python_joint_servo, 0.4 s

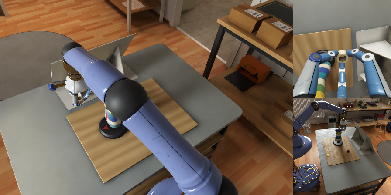R joints -11 48 -30 67 26 63 34, 669 -59 160, 14 0 -99, 58 -81 8, 24, tips 0 -19 146, 18 10 146, -18 10 146. Torso joints 502. Base. Camera 115 278 861, 37 -56 -74, -79 -61 6
arm.servo_j([-0.184, 0.840, -0.532, 1.166, 0.456, 1.107, 0.595])
arm.gripper.move(0.024)
arm.move_thumb(0.000, -0.019, 0.146)
arm.move_index(0.018, 0.010, 0.146)
arm.move_middle(-0.018, 0.010, 0.146)
torso.move(0.502)
base.move(0.000, 0.000, 0.000)

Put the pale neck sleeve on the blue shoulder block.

arm.servo_j([-0.137, 0.597, -0.505, 1.264, 0.357, 1.249, 0.294])
arm.gripper.move(0.009)
arm.move_thumb(0.000, -0.012, 0.143)
arm.move_index(0.008, 0.005, 0.141)
arm.move_middle(-0.007, 0.005, 0.141)
